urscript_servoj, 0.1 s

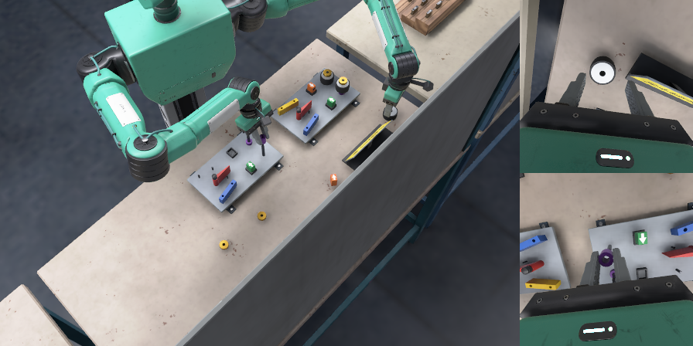R joints 103 1 -102 118 -100 76 -77, 386 115 994, 26 9 -96, 28 -96 -2, 21. L joints 71 88 -81 104 87 -81 47, 461 571 929, -1 0 -100, 51 -86 0, 64. Torso joints 648. Camera 1210 -255 2420, -44 19 -88, 48 87 -6
servoj([1.8025, 0.0203, -1.7736, 2.0644, -1.7412, 1.3250, -1.3425]) # right
rq_move(207) # right
servoj([1.2442, 1.5366, -1.4111, 1.8092, 1.5227, -1.4195, 0.8154]) # left
rq_move(107) # left
set_torso([0.648])

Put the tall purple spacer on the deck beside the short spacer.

rq_move(216) # right
servoj([1.2303, 1.5383, -1.4185, 1.7915, 1.5160, -1.3919, 0.7975]) # left
